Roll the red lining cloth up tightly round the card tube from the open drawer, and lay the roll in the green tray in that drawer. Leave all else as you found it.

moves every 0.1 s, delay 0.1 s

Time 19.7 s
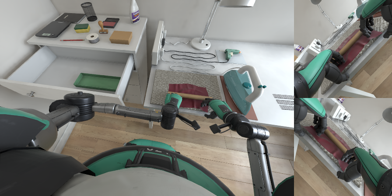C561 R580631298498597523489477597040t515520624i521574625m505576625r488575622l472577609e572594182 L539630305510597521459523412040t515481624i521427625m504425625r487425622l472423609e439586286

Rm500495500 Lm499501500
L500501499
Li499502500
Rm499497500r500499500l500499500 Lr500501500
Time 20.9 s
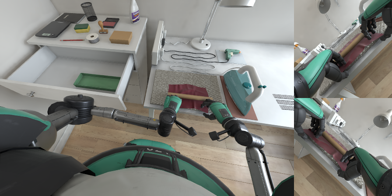C561 R580631298495592538489461592029t515526624i521566625m504575625r488564622l472565609e572590176 L540630306516592535461539417022t515472624i521436626m504435626r487438622l472434609e438588284

R499502497506500500500t500504500i500496500r500495500l500495500 L500501496505500497500t500496500i500506500m500506500r500506500l501506500
R499500497t500503500i500496500r500494500l500495500 L501500496t500496500i500507500m500506500r500506500l501506500
R498498497501500500500t500502500i500495500r500494500l500495500 L501499497501500500500t500495500i500507499m500507499r500506500l500506500
R499497497t500503500i500495500r500494500l500495500 L500498497t500495500i500508499m500507499r500506500l500505500
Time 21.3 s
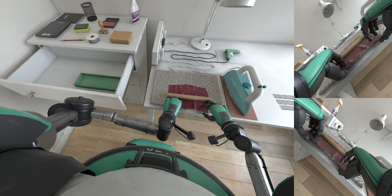C561 R579631297495590543489456589022t515531624i521562625m504575625r488557622l472559609e573588173 L540630304519590540462544419011t515467624i521442626m504440626r487446622l473442609e438589282

R499498498t500503500i500495500r500494500l500495500 L500498497t500495500i500508499m500507499r500506500l500506500
Rt500503500i500495500r500494500l501495500 Lt500495500m500506500r500506499l500506500e501497503
R500499500t500503500i500495500r500494500l501495500 Lt500495500i500506499m500505500l500506500
Rt500504500i500495500l500495500 Lt500495500i500506499m500506500
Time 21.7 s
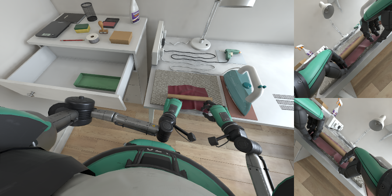C561 R579631296495590544489456589015t515535624i521556626m504575625r487550622l472553609e573587172 L540630304519590540462544419000t515462625i521448626m504447626r487453621l472449610e438588283

Ri500494500r500497499l500496500 Lt500494500m500507499
R500498501498500500500t500504500i500494499 L500499501498500501500t500492500m500502499
R499495502495500500500t500504500i500493498 L500496502495500502500t500492499
R500491505492500499500t500504500 L500491505492500503500t501490496i499505498m501505498
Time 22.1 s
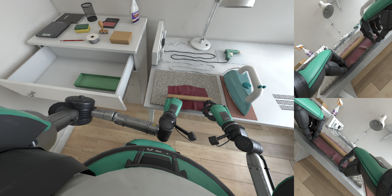C561 R579630297495591542489458590009t515538624i521550626m504575625r487547621l472549609e573588173 L540629304518591538461542418000t515460626i522449626m503449626r487453621l472451610e438588283

R501488507490500499500t500505500 L501488507491500504500t502478492i498513495m501509497
R501486508489500499500t500506500 L502486509490500505500t503468485i497519492m501512495
R501486509487500499500t500507500 L502486510489500506500t504466484i497520491m501511494
R501488508490500498500t501507499 L502488508491500504500
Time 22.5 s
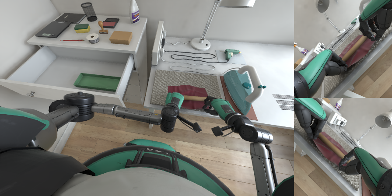C561 R579624300497597525489475596007t514541626i521550626m504575625r487547621l472549609e572595183 L541623307510597523459525413000t515456625i522449626m502453625r487453621l472451610e440585287

R500494504495500499500t502512495i499494498m500497499r500509500l500510500 L501494503495500502500
Rt503525490i498486494m500492498r500508500l500508500
Rt504532485i497480491m500490498r500506500 L500499500
Rl500501500
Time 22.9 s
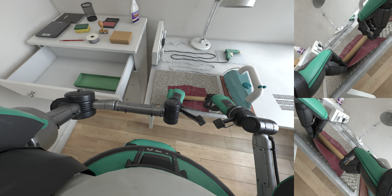C561 R579623300497598520488480597000t512548624i521552626m504569624r487554621l472556609e574596186 L541622307509598519458521412000t514456625i521448626m502453625r487453621l472451610e441585288

Rt507522488
Rt507516491i497486493
R498500498502500500500t506505497i498494497m500498500r500503500l500503500
R496501495504500500500t504486504i500509500m500499501r500509501l500507500
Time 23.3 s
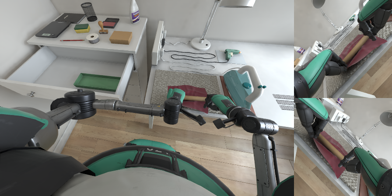C561 R579623300497598521488478597000t511557620i521545624m504567624r487555621l472557609e573596185 L541622307509598519458521412000t514456625i521448626m502453625r487453621l472451610e441585288

R495501494505500501500t503475505i501517500m500500501r500511500l500512500
R494501495505500501500t502470506i502519502
R494502495504500500500t503475505i501514502r500506500l500506500e489496490
R495503495504500500500t502488501i500510501r500503500
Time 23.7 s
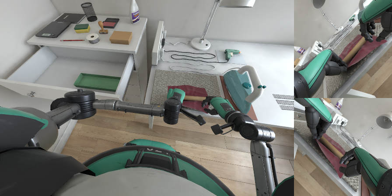C561 R577624298497596528488472595020t513529625i522562624m504567625r487566621l472569609e569594180 L541622308509598519458521412000t514456625i521448626m502453625r487453621l472451610e441585288

R497506495504500501500
R498509496504500501500
R499511497504500500500
R500511497504500500500t501500500i499500501
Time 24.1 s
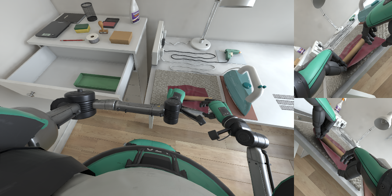C561 R576627297496594534489466593026t514526625i522568625m504567625r487568621l472569609e568591175 L541622308509598519458521412000t514456625i521448626m502453625r487453621l472451610e441585288

R500510499503500501500
R500509501t501500499
R500507501501500500500
R500505501
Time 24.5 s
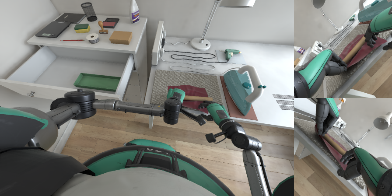C561 R576631297495593537489463592026t515526624i521568626m504567625r487568621l472569609e569590174 L541622307509598519458521412000t514456625i521448626m502453625r487453621l472451610e441585288

hold
hold
R500501500m500501501
R500502500
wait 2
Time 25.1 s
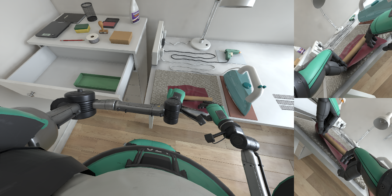C561 R576632297496593538489462592026t515526624i521568626m504567625r487568621l472569609e569590175 L541622308509598519458521412000t514456625i521448626m502453625r487453621l472451610e441585288

R500502501502500501500t500504501i500494500m500496501r500495500l500495500
R499502502505500501500
R499501501504500500500t500504500i500494499m500496500r500495500l500494500
R499501501502500500500t500506500i500494500m500495501r500495500l500494500
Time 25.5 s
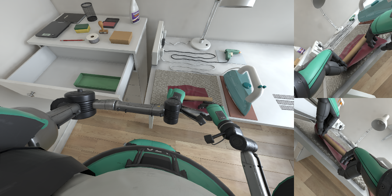C561 R576631297495590542489457590018t515530625i521562625m504563625r487563621l472564609e570589173 L541622308509598519458521412000t514456625i521448626m502453625r487453621l472451610e441585288

R499500501501500501500t500506500i500495500m500495500r500495500l500494500
R499500499t500505500i500495500m500495500r500495500l501494500
R498500498t500506500i500494500m500494500r500495500l501494500
R498499497t500506500i500494500r500495500l500494500
